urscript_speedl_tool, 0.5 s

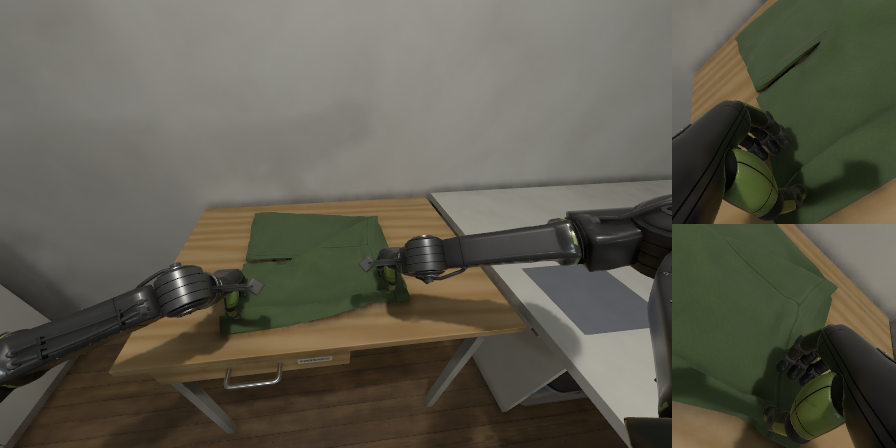R 132 498 400, 0 100 0, -13 0 99, 38, tips 15 22 124, 21 75 125, 4 75 125, -13 74 122, -27 75 109. L -234 501 332, -1 100 0, 10 0 -100, 41, tips 15 -19 124, 21 -76 125, 4 -76 125, -13 -76 122, -28 -78 109. Base. Head -6 38. Camera 1326, 0 61 79, 100 0 0

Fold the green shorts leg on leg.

speedl(in_tool([0.004, 0.001, 0.037, 0.00, 0.00, -0.02]), a=5) # right
rq_move(175) # right
set_thumb([-0.001, 0.002, 0.001]) # right
set_index([0.000, -0.004, 0.001]) # right
set_middle([0.000, -0.004, 0.001]) # right
set_ring([0.000, -0.002, 0.000]) # right
set_little([0.000, -0.002, 0.000]) # right
speedl(in_tool([0.002, -0.002, 0.036, -0.01, 0.00, -0.02]), a=5) # left
rq_move(147) # left
set_thumb([0.000, 0.011, 0.001]) # left
set_index([-0.002, -0.001, 0.002]) # left
set_middle([0.000, 0.000, 0.000]) # left
set_ring([0.000, 0.001, 0.000]) # left
set_little([0.000, 0.001, 0.000]) # left
set_base([0.000, 0.000, 0.000])
set_head([0.00, 0.00])
